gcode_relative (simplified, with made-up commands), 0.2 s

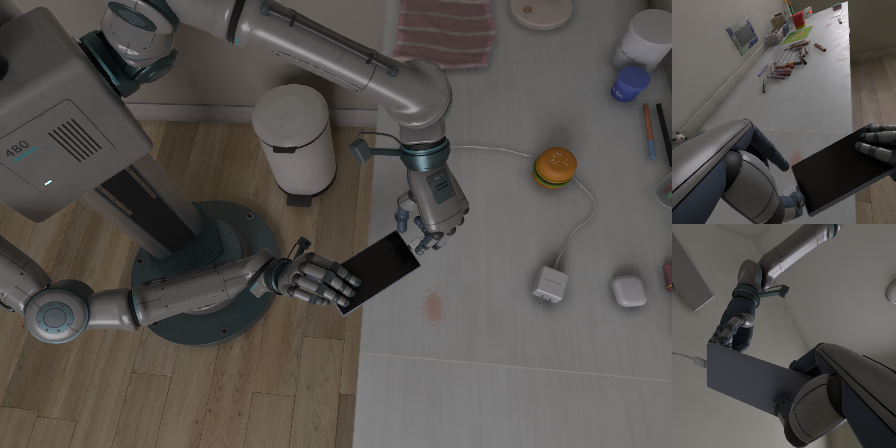R 595 233 84, 92 39 6, -7 3 100, 2, tips 18 45 115, 23 63 122, 5 61 120, -12 59 120, -17 31 85. L 606 349 130, -10 -23 -97, -99 9 8, 13, tips 15 -24 122, 15 -67 123, 6 -36 87, -9 -32 78, -18 -32 70. Camera 768 135 766, -37 20 -91, 63 78 -8

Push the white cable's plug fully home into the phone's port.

T1 G91 G1 X1.2 Y-0.2 Z8.1 A-0.1 B-0.7 C0.7 S0.0
T2 G91 G1 X0.9 Y8.2 Z7.4 A-0.6 B1.7 C-0.1 S7.9
T2 M100 (thumb) 0.1 -4.1 -0.9
T2 M100 (index) 0.6 2.7 -0.7
